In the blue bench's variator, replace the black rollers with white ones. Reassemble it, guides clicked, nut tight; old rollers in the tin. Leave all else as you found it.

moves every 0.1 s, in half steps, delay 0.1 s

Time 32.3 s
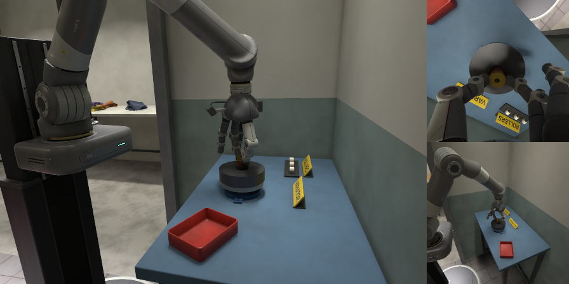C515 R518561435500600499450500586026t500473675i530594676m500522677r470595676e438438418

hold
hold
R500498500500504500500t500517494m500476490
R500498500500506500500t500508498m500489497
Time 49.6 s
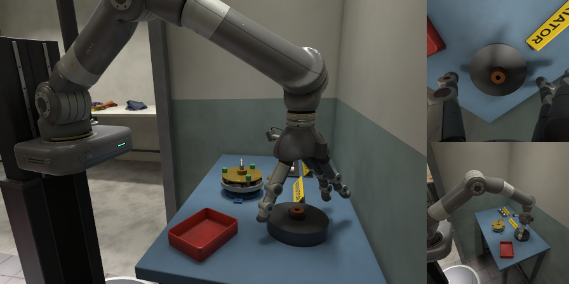C515 R545574385500600500590500545152t500407676i530624657m500590678r470616665e460461408

R499496502t500504500m500496500r500509492
R497492503t500512500m500488500r500509492
R495488509500502500500m500488500
R491486516501504498500t500510499m500489500
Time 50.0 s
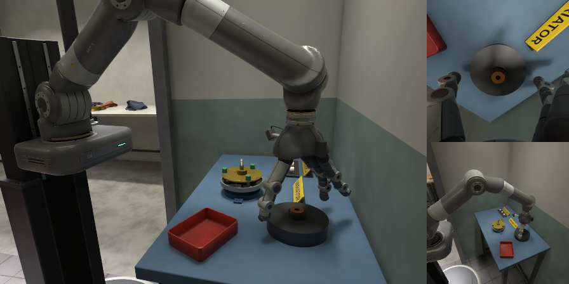C515 R544572386500600500590500544137t500418677i530624657m500578678r470620661e459459409

R486486523503506499500t500508499m500489500
R480486529503508499500t500507500m500489500
R477486539501510498500t500506500m500489500
R473488544501510498500t500507500m500489500
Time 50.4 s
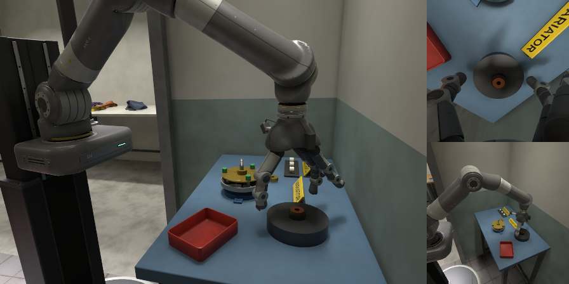C515 R540570394502600500593498538117t500426676i530624657m500566678r470620661e455453412

R472490546501512498500t500507500m500489500
R473490544503512499500t500508500m500489500
R473490544503510499500t500508500m500489500
R472492546501512498500t500509500m500488499
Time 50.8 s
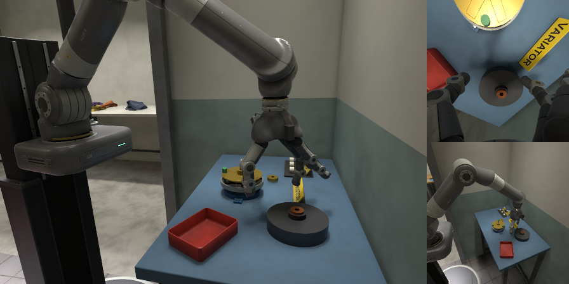C515 R534568402504600501595496530098t500433676i530624657m500554678r470620661e449446417

R472494546500512500500t500509500m500488494
R472496546501510498500t500509499m500488488
R473496544501510498500t500509499m500487483
R471496543503512499500t500509499m500489487
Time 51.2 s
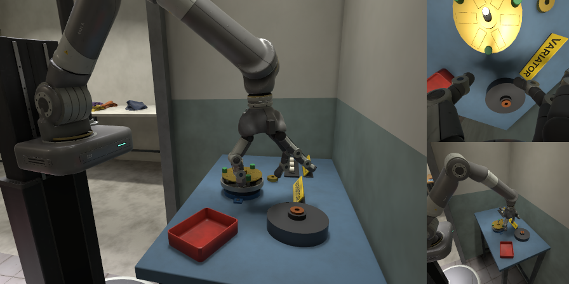C515 R528567412505600501597495522072t500443676i530624657m500537667r470620661e444441423

R474498540503510499500t500510499m500490493
R478502535501508498500t500512491m500490498
R482502528500508500500t500512488m500495500
R486502523500506500500t500513484m500495500
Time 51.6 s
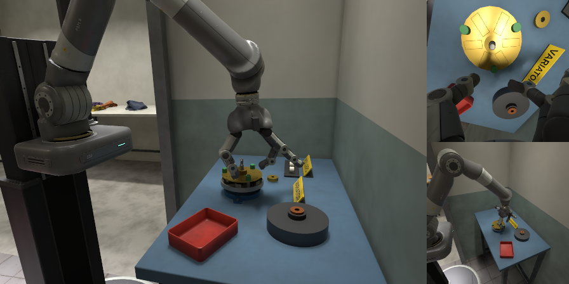C515 R523567420507600501599493514046t500457669i530624657m500526660r470620661e441438427

R491504514t500512488m500496500
R496504507t500509493m500496500
Rt500507498
Rt500505500
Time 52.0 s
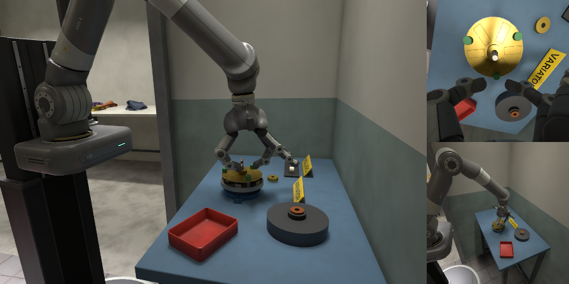C515 R522568422507600501599493513030t500469657i530624657m500522660r470620661e440437428

Rt500505501
R500500500500502500500t500503500m500498499r500504496
Rt500506498i500498502m500492496r500502498
Rt500501500i500500499m500499500r500504496
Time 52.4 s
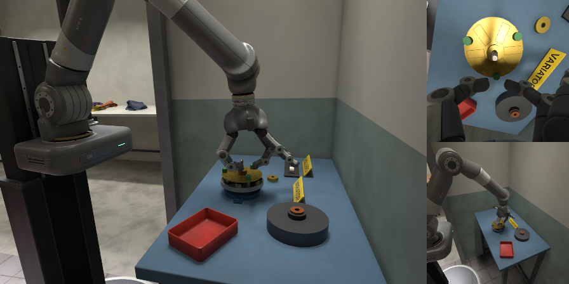C515 R522568422507600501599493513020t500474657i530624658m500518658r470619662e440437428

R500502500t500504499i500498502m500494498r500503497
R501512498t500501501i500502498m500504502r500503497
R501524498i500504496r500506495
R500528500i500504497
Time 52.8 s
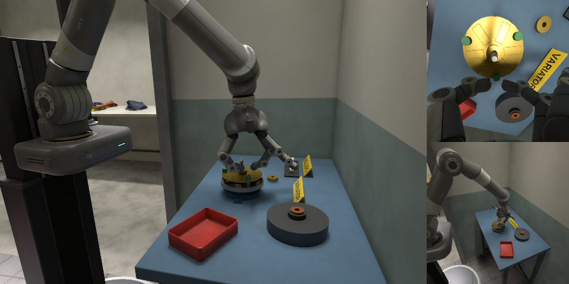C515 R522570422507600501599493513020t500476658i530622659m500519659r470618663e442438427

R500524500i500503497
R500514500
Ri500501499
hold
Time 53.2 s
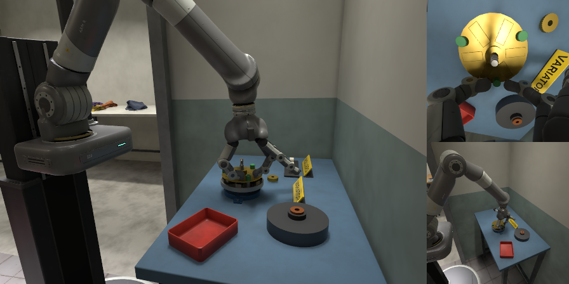C515 R522574422507600501599493513022t500476658i530625657m500521660r470624657e444439427

hold
Rt500505500m500496500
hold
Rt500505500m500495500
Rt500504500m500495500
Rt500499500m500495500
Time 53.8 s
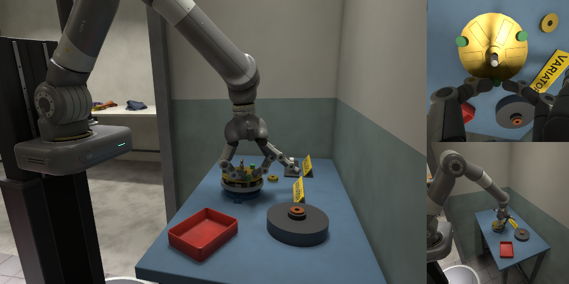C515 R522574422507600501599493513013t500480658i530625657m500516660r470625657e444439427

Rt500498500m500495500
R500500500t500500499m500499500
Rt500507497i500496503m500491495r500498502
Rt500513493i500493506m500482488r500495505
Rt500517491i500493506m500476483r500491508
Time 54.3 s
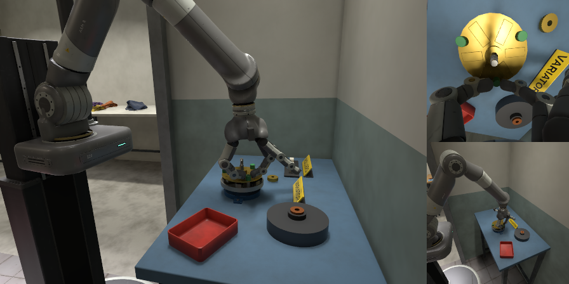C515 R522574422507600501599493513009t500481657i530623659m500513659r470624658e444439427

R498498499t500513493i500492506m500480488r500491507
R500496500t500514493i500492506m500478487r500492506
R500492500t500514492i500492506m500477486r500492506
R500486500t500516491i500492505m500475484r500492505
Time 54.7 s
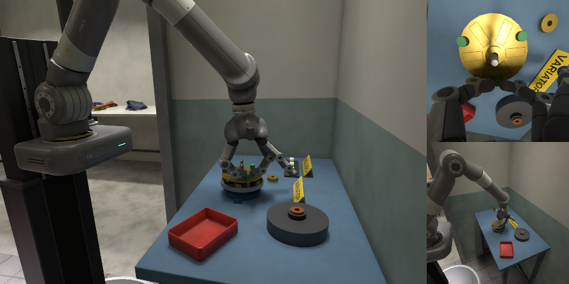C515 R522573422507600501599493513007t500483658i530612667m500512660r470613667e443439427

R500484500t500517490i500492505m500474482r500493504
R500480500t500519489i500492505m500472480
R498480499t500520488i500492505m500471479r500494503
R500490500i500493504r500493504
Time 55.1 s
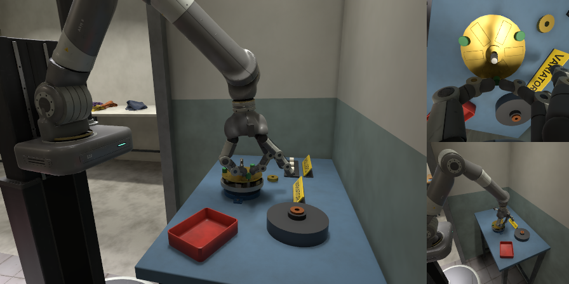C515 R522569422507600501599493513006t500483659i530603673m500512661r470605671e441438427

R500496500r500492504
hold
Ri500498501r500496502
Ri500498501r500497501
